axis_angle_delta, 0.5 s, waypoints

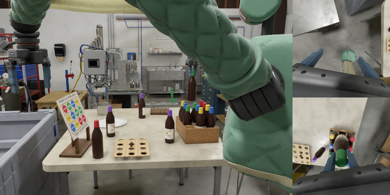R 566 -903 461, 1 1 -100, -61 -79 -1, 33. L 726 415 546, 0 0 -100, 0 -100 0, 110. Base. Camera 54 937 667, 44 -88 -20, -90 -44 -1

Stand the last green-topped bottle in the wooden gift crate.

right position: -0.4 -0.3 -17.4; rotation: -0.76 0.00 -0.66 0.9; gripper: 2.3
left position: 0.0 0.0 0.0
base: 0.0 0.0 0.0
